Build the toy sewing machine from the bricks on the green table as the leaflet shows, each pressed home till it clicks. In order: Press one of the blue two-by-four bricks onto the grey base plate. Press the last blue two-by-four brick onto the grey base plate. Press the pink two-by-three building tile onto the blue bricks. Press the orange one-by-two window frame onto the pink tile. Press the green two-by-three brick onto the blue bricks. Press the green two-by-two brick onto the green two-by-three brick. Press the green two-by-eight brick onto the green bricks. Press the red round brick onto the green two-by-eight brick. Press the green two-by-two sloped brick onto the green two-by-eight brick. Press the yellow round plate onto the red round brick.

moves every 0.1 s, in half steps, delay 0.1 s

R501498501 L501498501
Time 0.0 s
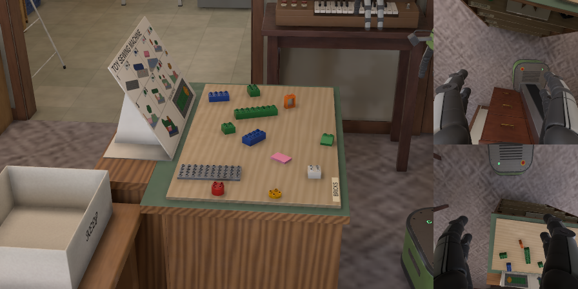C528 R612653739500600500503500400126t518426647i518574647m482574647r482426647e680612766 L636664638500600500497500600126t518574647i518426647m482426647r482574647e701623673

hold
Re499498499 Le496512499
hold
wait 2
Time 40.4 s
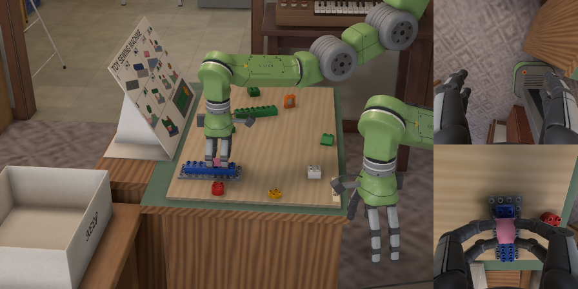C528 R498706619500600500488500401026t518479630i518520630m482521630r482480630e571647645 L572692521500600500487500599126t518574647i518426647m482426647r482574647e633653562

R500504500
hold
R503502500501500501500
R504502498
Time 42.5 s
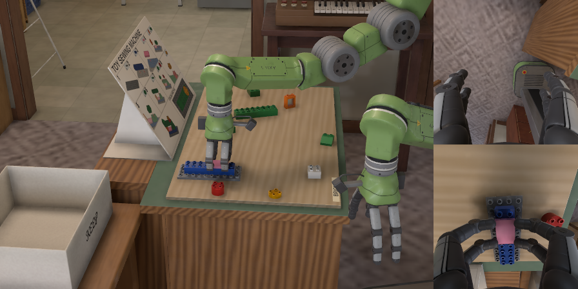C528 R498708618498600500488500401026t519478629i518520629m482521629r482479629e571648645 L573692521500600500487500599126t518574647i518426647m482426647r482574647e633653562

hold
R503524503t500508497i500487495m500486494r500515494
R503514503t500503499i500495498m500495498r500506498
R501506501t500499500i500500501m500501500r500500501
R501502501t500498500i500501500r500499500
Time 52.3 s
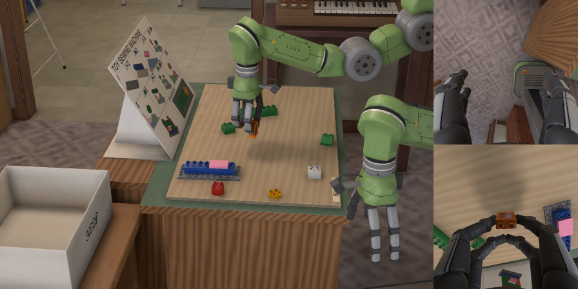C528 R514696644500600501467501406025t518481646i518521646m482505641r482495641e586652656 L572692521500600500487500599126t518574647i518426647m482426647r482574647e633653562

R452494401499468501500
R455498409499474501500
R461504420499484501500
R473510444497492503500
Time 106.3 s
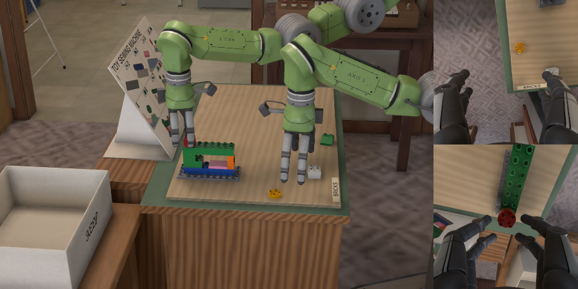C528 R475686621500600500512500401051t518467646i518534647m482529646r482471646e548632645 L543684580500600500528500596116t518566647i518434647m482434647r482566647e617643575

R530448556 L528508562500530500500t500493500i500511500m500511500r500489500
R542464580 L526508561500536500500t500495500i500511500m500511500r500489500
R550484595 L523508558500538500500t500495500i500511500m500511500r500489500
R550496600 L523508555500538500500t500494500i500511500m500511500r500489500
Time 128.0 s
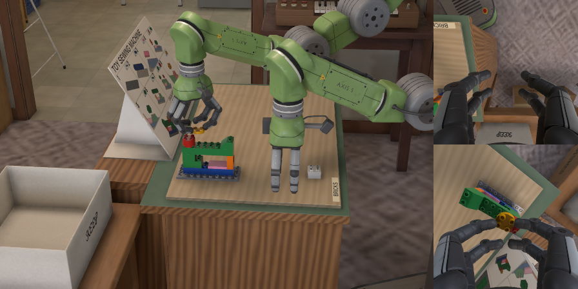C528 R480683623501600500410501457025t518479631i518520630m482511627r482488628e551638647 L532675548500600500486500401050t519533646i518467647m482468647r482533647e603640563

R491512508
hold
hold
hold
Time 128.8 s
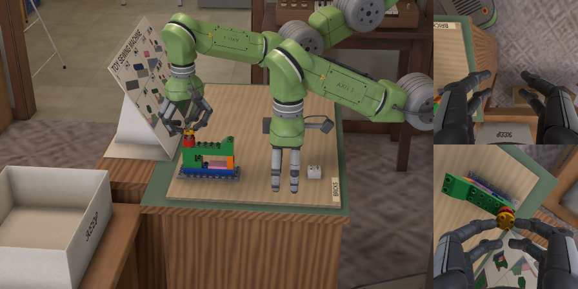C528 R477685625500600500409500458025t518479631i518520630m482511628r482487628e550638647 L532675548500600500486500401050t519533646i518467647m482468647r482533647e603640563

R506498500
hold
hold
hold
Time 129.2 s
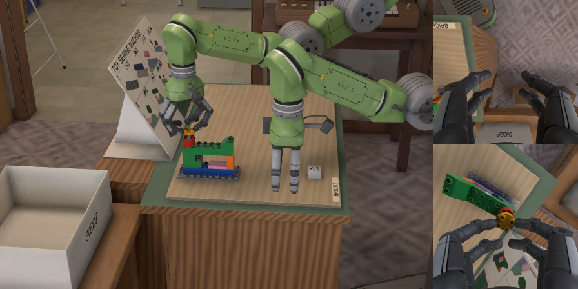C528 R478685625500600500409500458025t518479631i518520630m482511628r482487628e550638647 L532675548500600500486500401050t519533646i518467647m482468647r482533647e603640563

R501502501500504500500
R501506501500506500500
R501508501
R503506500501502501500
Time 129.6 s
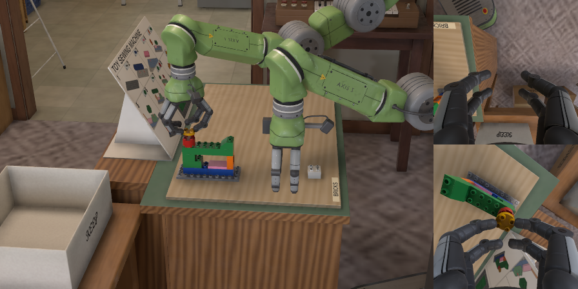C528 R477686625500600500409500460025t518479631i518520630m482511628r482487628e550638647 L532675548500600500486500401050t519533646i518467647m482468647r482533647e603640563

R504506501
R504504501
R501502501501500499500t500507496m500500499r500501499
R500500500
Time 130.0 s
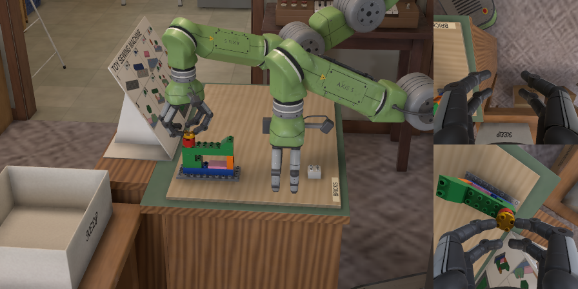C528 R477688625499600501408500460025t518479631i518520630m482511628r482487628e551638647 L532675547500600500486500401050t519533646i518467647m482468647r482533647e603640563

R503500497
Ri500490496m500499499r500501499
R506500500t501508496m500498499
R506500502
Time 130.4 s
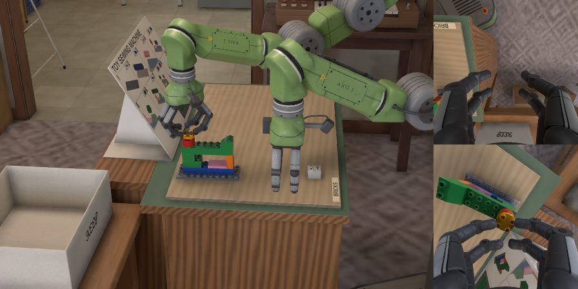C528 R477688624500600502408501460025t518479630i518521631m482511627r482488627e550637646 L532675548500600500486500401050t519533646i518467647m482468647r482533647e603640563

R506500502r500501500
R504500504t500507496
R504500504
R502500504
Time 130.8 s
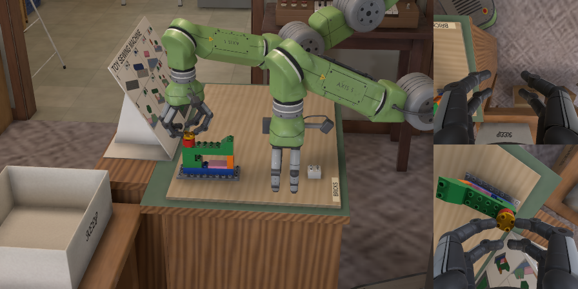C528 R477688625500600501408501460025t519480630i518521631m482510626r482489626e551638647 L532675548500600500486500401050t519533646i518467647m482468647r482533647e603640563

R500500503
R499500501
R500502500t499507497i500490496m500501501
R503506500
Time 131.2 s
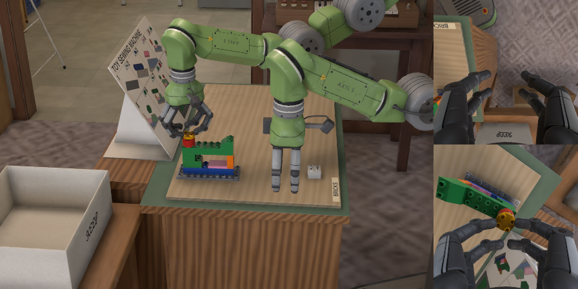C528 R477688625500600501408501460025t519479630i518521631m482509626r482489626e550638647 L532675547500600500486500401050t519533646i518467647m482468647r482533647e603640563

R504512501
R503518503t500507497i500491496r500499501
R503522503i500491497
R503526503
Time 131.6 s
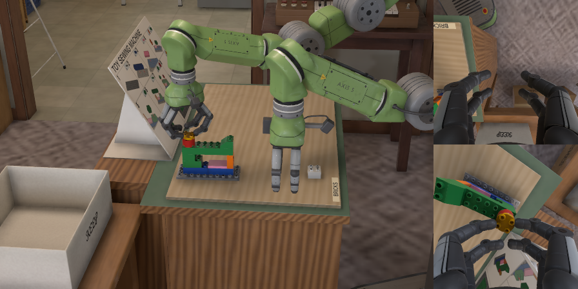C528 R477689624500600501408500460025t518479630i518520630m482510627r482489626e550638647 L532674548500600500486500401050t519533646i518467647m482468647r482533647e603640563

Ri500490496m500499499r500501499
Ri500489496
hold
hold
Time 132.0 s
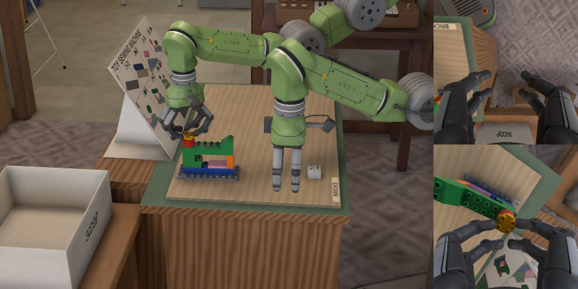C528 R477690625500600500408500460026t518479628i518521629m482510626r482489626e550638647 L533674548500600500486500401050t519533646i518467647m482468647r482533647e602640563

R503522503
R504524501
R506524502
R506526502
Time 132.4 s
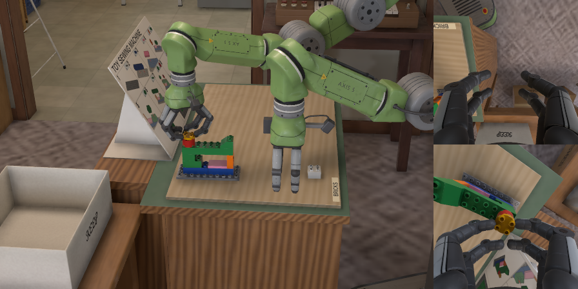C528 R477690624499600500408500460026t518478628i518520628m482509626r482489626e550638647 L533674548500600500486500401050t519533646i518467647m482468647r482533647e602640563

hold
hold
R504518501
R504510501
R504502501
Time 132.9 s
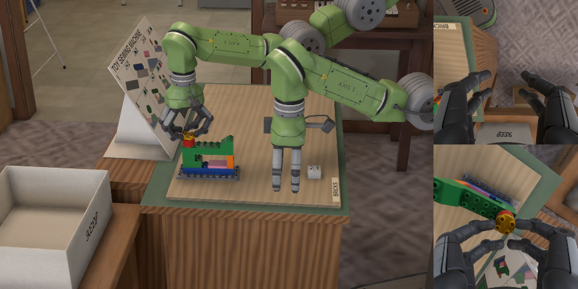C528 R477690624500600500408500460026t518478628i518520628m482509626r482489626e550638647 L532674548500600500486500401050t519533646i518467647m482468647r482533647e602640563

R504496501
R504496501
hold
hold
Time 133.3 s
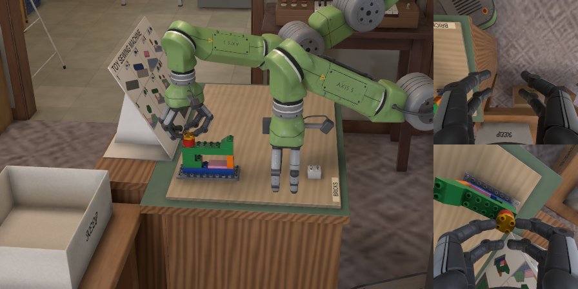C528 R477689624500600501408501460025t518479630i518521630m482509626r482489626e550638647 L532675547500600500486500401050t519533646i518467647m482468647r482533647e602640563

hold
R503496503i500488495
R501494501
R501496501503500500500
hold
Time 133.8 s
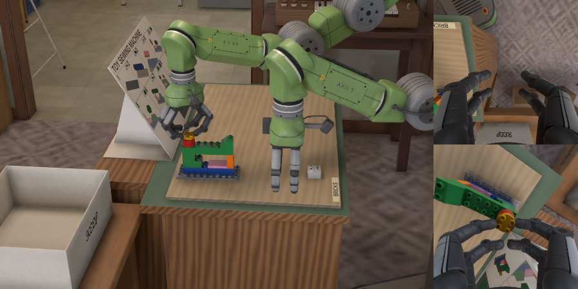C528 R477689625500600502408501460025t518479630i518520630m482509626r482489626e550638647 L532675547500600500486500401050t519533646i518467647m482468647r482533647e603640563

R501498501501500499500
R501500499501500499500
R501500499501500499500i500489496m500501501r500499501
R504500498501500499500
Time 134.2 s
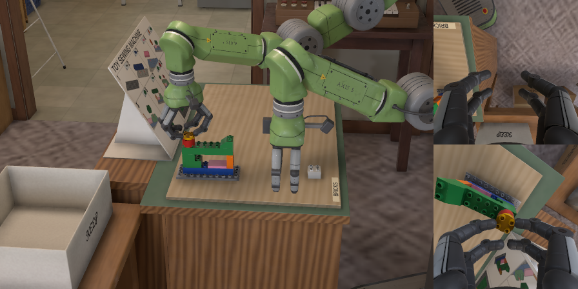C528 R477689624502600503408503460025t518479631i518520630m482509626r482489626e550636646 L532675548500600500486500401050t519533646i518467647m482468647r482533647e603640563

R506500500
R507502501i500490495
R507502504i500490496
R506502505t500506497m500501500
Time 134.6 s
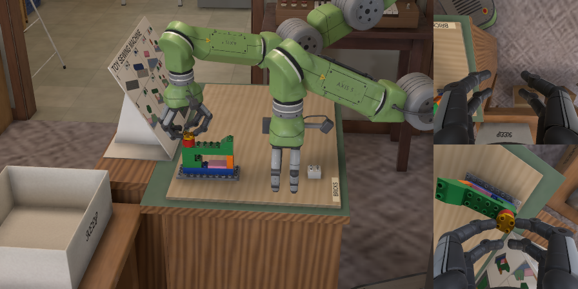C528 R477689625502600503408504460025t518480630i518521630m482510627r482489627e549636646 L532675548500600500486500401050t519533646i518467647m482468647r482533647e603640563

Rr500499500
R502502504
R500502503
R500502503t500507497i500489495m500499500r500501500
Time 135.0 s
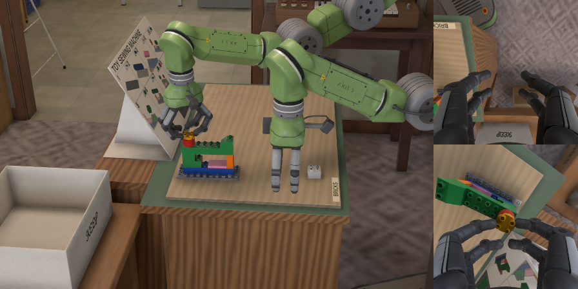C528 R477689625503600503408504460025t518479630i518520630m482511627r482488627e549636646 L532675547500600500486500401050t519533646i518467647m482468647r482533647e603640563

R501504501i500489495
R504506501m500499499
R504514501
R503520503
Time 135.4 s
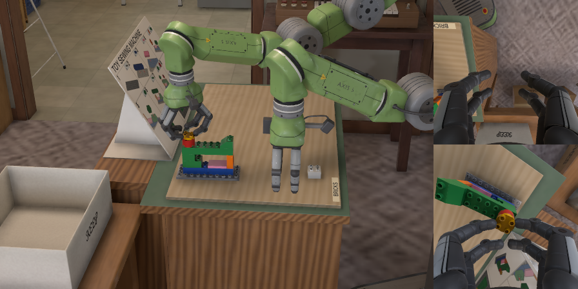C528 R477689624502600503408503461025t518479630i518520630m482510627r482489627e549635646 L532675547500600500486500401050t519533646i518467647m482468647r482533647e603640563

R503526503
R503530503
R503530503
hold
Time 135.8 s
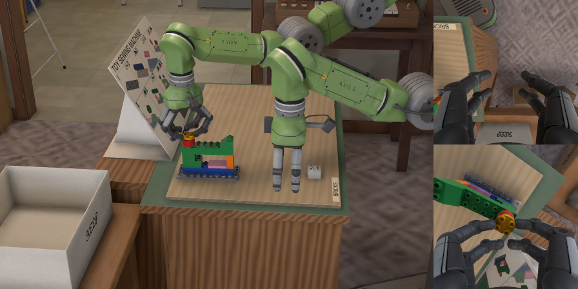C528 R477690624502600503408503461026t518478629i518520628m482510626r482489627e549635646 L533674548500600500486500401050t519533646i518467647m482468647r482533647e602640563

hold
hold
R506516502
R506510502
R506502502
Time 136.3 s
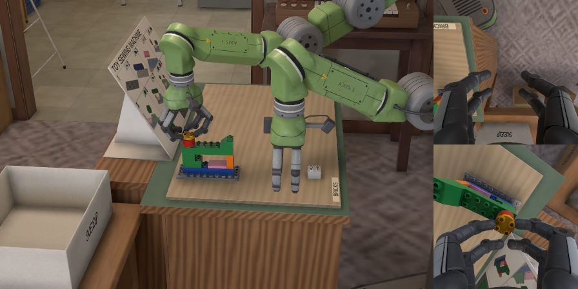C528 R477690624502600502408503460026t518478629i518520628m482510626r482489627e549636646 L532675547500600500486500401050t519533646i518467647m482468647r482533647e602640563

R506496502
hold
R503500503
hold
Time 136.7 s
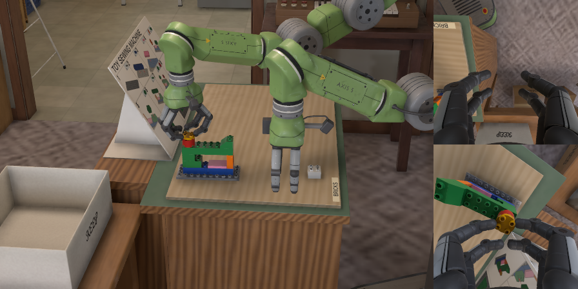C528 R477689624503600503408504460025t518479630i518521630m482510626r482489627e549636646 L532675547500600500486500401050t519533646i518467647m482468647r482533647e603640563

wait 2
R503498503501500499500
R503494503503500497500
R503496503503500497500
R503500500503500497500
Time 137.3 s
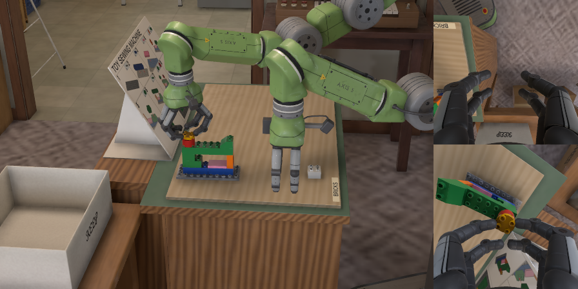C528 R477689625504600504408506461025t518479630i518520630m482510626r482489627e548634645 L532675547500600500486500401050t519533646i518467647m482468647r482533647e603640563

R501500499501500496500
hold
R503500500500500497500
R504502498503500497500
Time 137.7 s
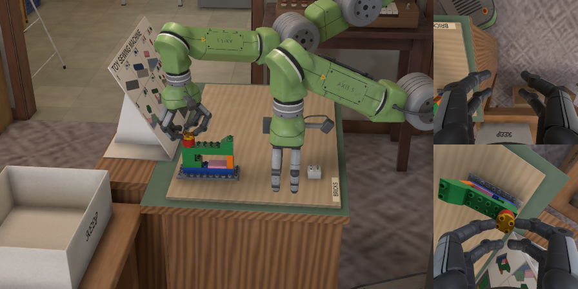C528 R477689624507600505408508461025t518479631i518520630m482510626r482489627e547631645 L532675547500600500486500401050t519533646i518467647m482468647r482533647e603640563

R506502500
R507502501
R507502504
hold
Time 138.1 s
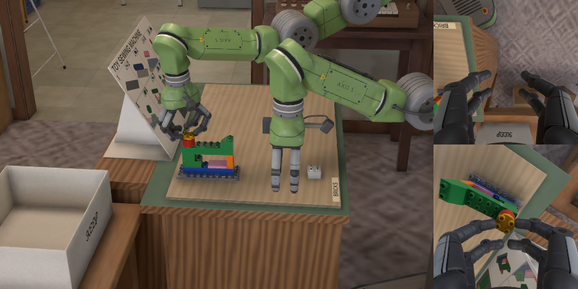C528 R477689624508599506409510461025t518479631i518520630m482510626r482489627e546630644 L532675548500600500486500401050t519533646i518467647m482468647r482533647e603640563

R506502505
R503502505
R502502504
R500504503
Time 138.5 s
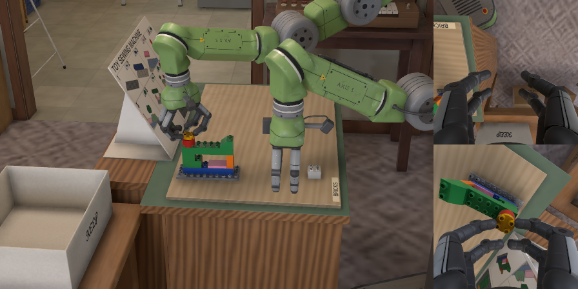C528 R477689625508599506409510461025t518479631i518520630m482510626r482489627e546630644 L532675547500600500486500401050t519533646i518467647m482468647r482533647e603640563

R501506501
R504508501
R506514502
R506522502
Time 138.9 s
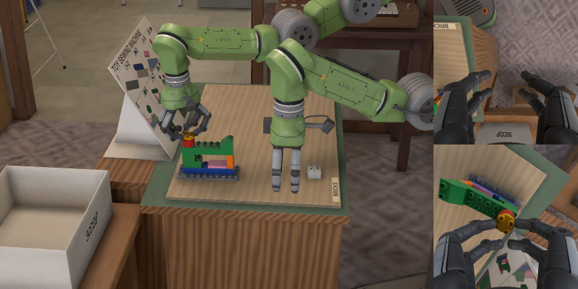C528 R477689624508600506409510461025t518479631i518520629m482510626r482489627e546629644 L532674547500600500486500401050t519533646i518467647m482468647r482533647e603640563

R506528502
R506532502
hold
R504530504
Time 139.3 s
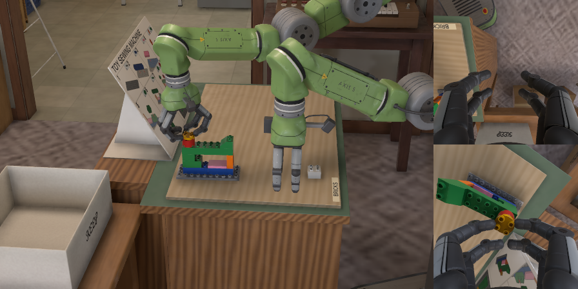C528 R477690624507600505408509461026t518478628i518520628m482510626r482489627e546629644 L533674548500600500486500401050t519533646i518467647m482468647r482533647e602640563

hold
hold
R506530502
R506534502
R506536502
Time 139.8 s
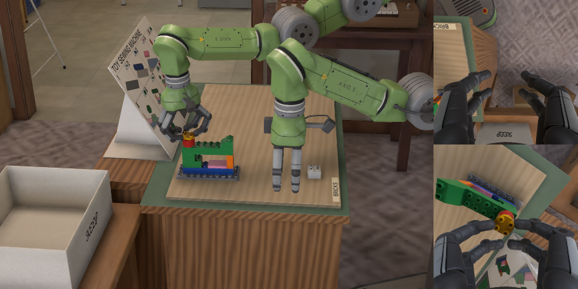C528 R477690624508600505409509461026t518477628i518519627m482510626r482489627e545628645 L533674548500600500486500401050t519533646i518467647m482468647r482533647e602640563

hold
R507536504
hold
hold
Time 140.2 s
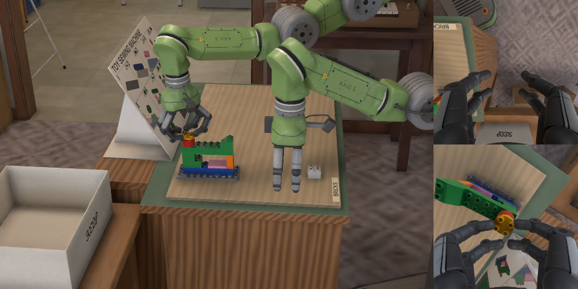C528 R477690624507600504409509461026t518477627i518519627m482510626r482489627e545628645 L533674548500600500486500401050t519533646i518467647m482468647r482533647e602640563

R506538502
R506542502
R507542504
Ri500493504
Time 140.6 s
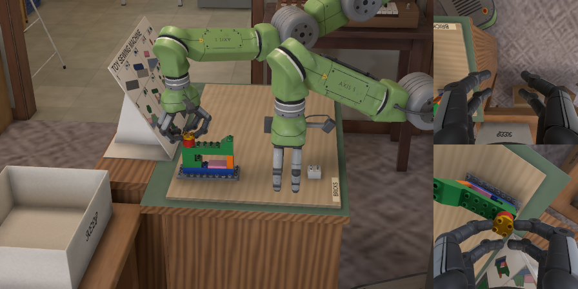C528 R477692624507600505408508461026t518475630i518518623m482510626r482489627e545628644 L533674547500600500486500401050t519533646i518467647m482468647r482533647e602640563

hold
hold
hold
R512524505
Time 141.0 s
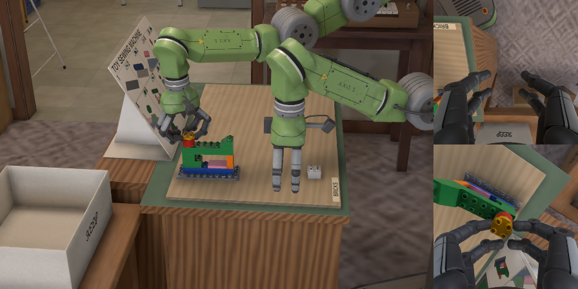C528 R476692624507600504408508461027t518475630i518517622m482510626r482489627e545628645 L533674547500600500486500401050t519533646i518467647m482468647r482533647e602640563

R512514505
R510506504 L499500501
R510502504
R509502505
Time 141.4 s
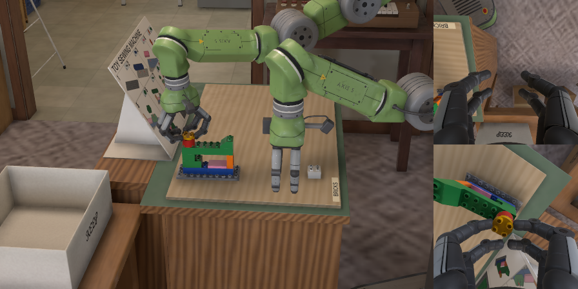C528 R477691624508600505408509461026t518476632i518518625m482510626r482489627e546629645 L532675547500600500486500401050t519533646i518467647m482468647r482533647e602640563

hold
R507504504i500491500
R507506504
hold
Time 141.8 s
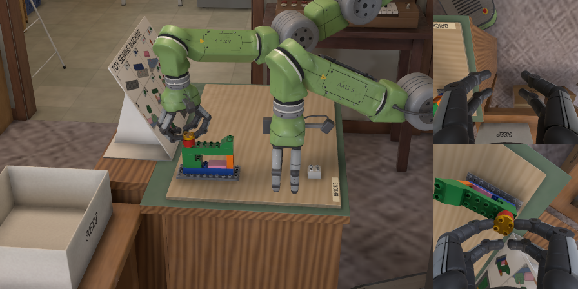C528 R477690624507600506408509461026t518477632i518519627m482510626r482489627e546630644 L532674547500600500486500401050t519533646i518467647m482468647r482533647e603640563

hold
R507502504503506497500
R510500504502512494500
R509502505504510493500
R507504504502504491500i500490497
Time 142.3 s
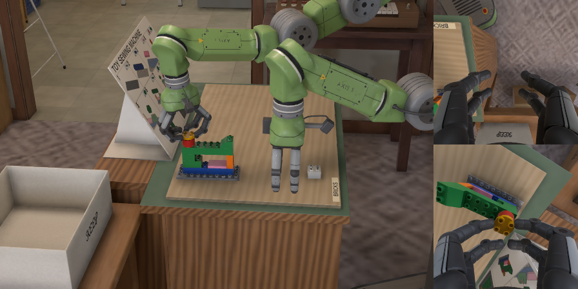C528 R477690624510599506407512466026t518477632i518519627m482510626r482489627e545628644 L532675547500600500486500401050t519533646i518467647m482468647r482533647e603640563

R503506503502502491500
R503506503504502493500
R506504502502500494500e483430493
R510504504e483444495
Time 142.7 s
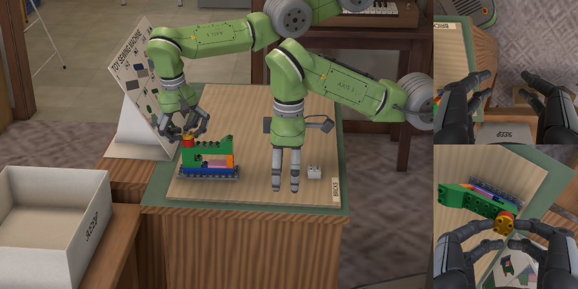C528 R477690624514599508407516467026t518476632i518518626m482510626r482489627e541618643 L532674548500600500486500401050t519533646i518467647m482468647r482533647e603640563

R513504503501500496500e497476497
R514504505e500510500
Re506532502
R515504508
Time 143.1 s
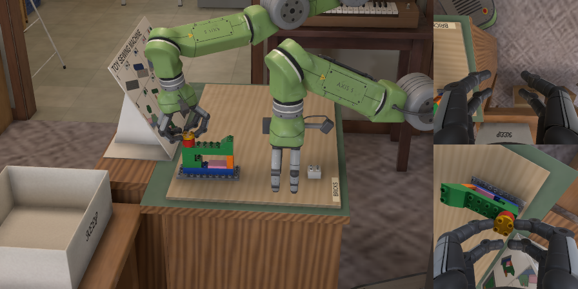C528 R477690624516598508407518467026t518476632i518519626m482510626r482489627e540612643 L532675547500600500486500401050t519533646i518467647m482468647r482533647e603640563

hold
hold
hold
hold
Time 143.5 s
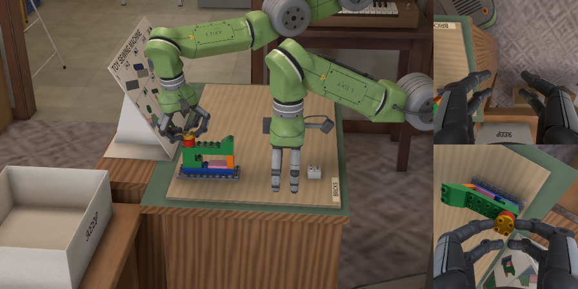C528 R478690624516598508407518467026t518477632i518519626m482510626r482489627e541617643 L532675547500600500486500401050t519533646i518467647m482468647r482533647e603640563

R512508505
R512510505
R513512506
R513514506
hold
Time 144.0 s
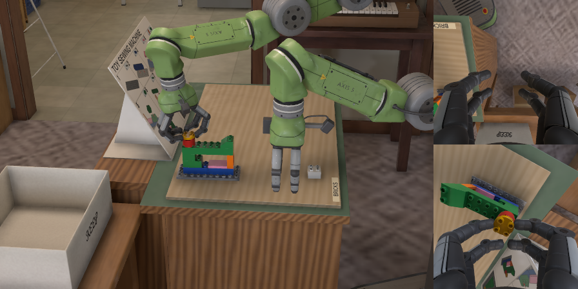C528 R478690624516598507407517467026t518477632i518519625m482510626r482489627e541616643 L532675548500600500486500401050t519533646i518467647m482468647r482533647e603640563

hold
R513516506e494486498
R513518506e494480498
R514518505
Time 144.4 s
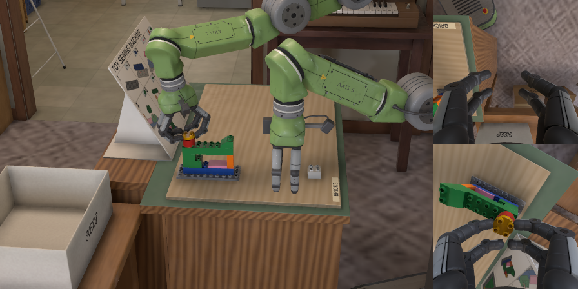C528 R478691624516599507407517467026t518476632i518519624m482510626r482489627e540613643 L532674547500600500486500401050t519533646i518467647m482468647r482533647e603640563

R516520506
hold
hold
Ri500492503
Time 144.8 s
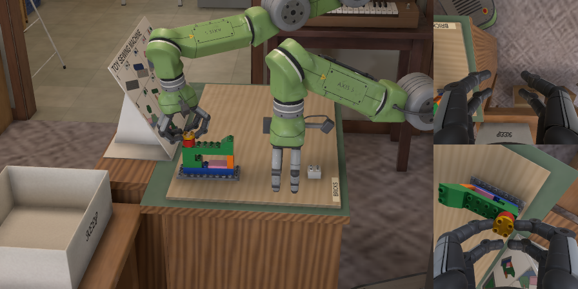C528 R478691624516599507407517467026t518476632i518519624m482510626r482489627e540613643 L532675548500600500486500401050t519533646i518467647m482468647r482533647e603640563

hold
Rt500508496i500494502
R513512506t500503499i500497501e499496499
R512506505t500499500i500499500r500499500e497484497
R510504504t500498500i500500501m500502500r500498500e501500499
R511502502501502499500t500498500i500501501m500503500r500497500e506524500
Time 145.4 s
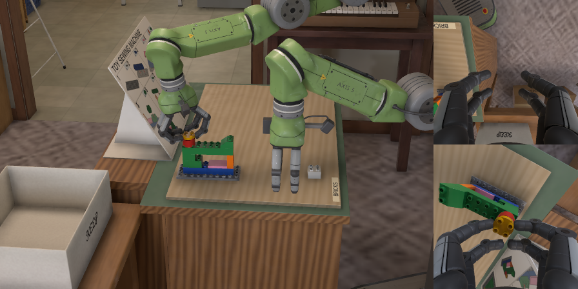C528 R478691624516598507407518467027t518476632i518519623m482510626r482489627e540611643 L532675547500600500486500401050t519533646i518467647m482468647r482533647e603640563

R511500502t500498500i500502501m500504500r500497500e507524501
R510498504t500495500i500507503m500508501r500492501
Rt500495499i500514509m500514503r500487502
Rt501497499i500517511m500513504r500487503
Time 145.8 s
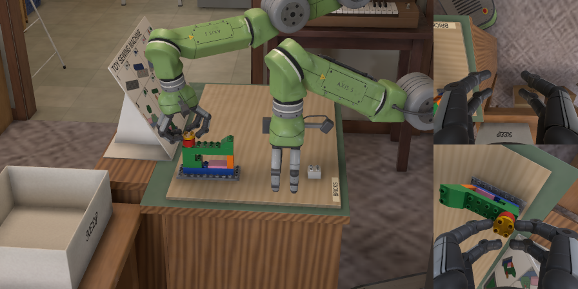C528 R478691624517598507407518468035t518471632i518522624m482516627r482483627e540614643 L532674548500600500486500401050t519533646i518467647m482468647r482533647e603640563

Rt501500499i500510506m500510503
Ri500501500m500506502r500495502
Rt500501500i500496498
Rt500501500i500495498
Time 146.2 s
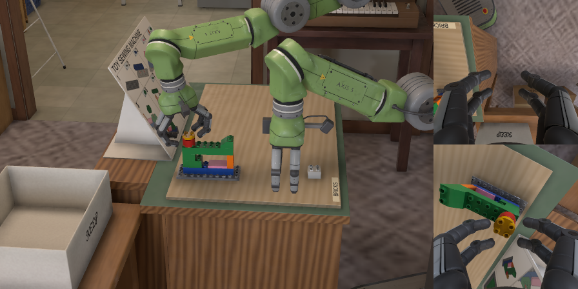C528 R478691624517598508407519468048t519470631i518534632m482527630r482473630e540614643 L532675548500600500486500401050t519533646i518467647m482468647r482533647e603640563

Rr500499500
hold
hold
R504490504499498501500e507530504
